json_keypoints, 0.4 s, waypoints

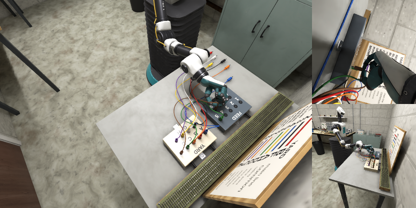R 733 -416 79, 75 -58 -33, 64 76 11, 0, tips 17 38 106, 21 53 108, 7 45 63, -10 43 56, -22 42 51. Base. Camera 829 -791 694, -40 26 -88, 62 78 -5
{"arm": {"points": [643.2, -346.5, 118.1, 726.3, -423.8, 78.0, 739.1, -408.6, 80.2], "thumb": [17.4, 38.2, 106.1], "index": [20.5, 53.5, 108.1], "middle": [6.7, 45.1, 62.5], "ring": [-9.9, 43.1, 55.7], "little": [-22.0, 42.1, 50.6]}, "base": [0.0, 0.0, 0.000]}

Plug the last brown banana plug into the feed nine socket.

{"arm": {"points": [642.6, -347.0, 105.4, 725.6, -424.3, 64.9, 738.4, -409.1, 67.1], "thumb": [19.3, 50.7, 99.7], "index": [21.4, 41.9, 100.6], "middle": [6.7, 44.3, 63.2], "ring": [-10.0, 43.4, 55.5], "little": [-21.4, 41.2, 51.1]}, "base": [0.0, 0.2, 0.000]}
